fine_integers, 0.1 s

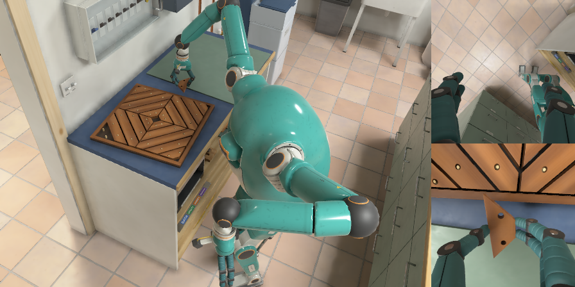R 221 -626 70, -1 0 -100, 89 -46 -1, 38, tips 0 -29 145, 12 26 146, -12 26 146. L 301 415 225, 0 -1 -100, 0 -100 1, 126, tips 0 75 145, 12 -74 147, -12 -74 147. Base. Camera 493 887 1209, -21 -67 -71, -97 24 6
22065,-62558,6959,-26854,-16257,114,3836,0,-2944,14506,1151,2563,14644,-1152,2642,14628,30102,41456,22452,31363,-9,15,12610,0,7514,14545,1152,-7404,14656,-1152,-7404,14655,0,0,0

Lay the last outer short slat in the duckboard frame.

27417,-59213,6859,-25979,-17484,171,2380,0,-954,13893,1151,1059,14257,-1151,1214,14272,30093,41462,22450,31352,-9,22,12610,0,7514,14545,1151,-7404,14656,-1151,-7404,14655,7,-15,5
